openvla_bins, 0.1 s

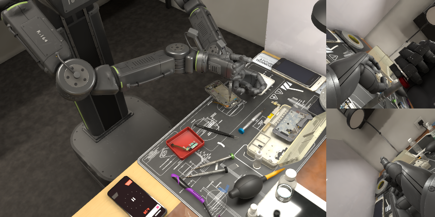R 237 -142 883, 93 -32 15, 34 69 -64, 0, tips 46 84 66, 19 39 47, 4 37 44, -10 35 39, -24 38 54. L 238 -41 904, -19 76 -63, -97 -8 21, 12, tips 14 -22 91, 14 -57 92, 6 -36 62, -8 -34 56, -18 -33 50. Base. Camera 763, -11 -65 -75

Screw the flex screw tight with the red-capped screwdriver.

128 128 128 128 128 128 0 128 128 128 128 128 128 128 128 128 128 128 128 128 128 128 128 128 128 128 128 128 39 128 128 128 128 128 128 128 128 128 128 128 128 128 128 128 128 128 128
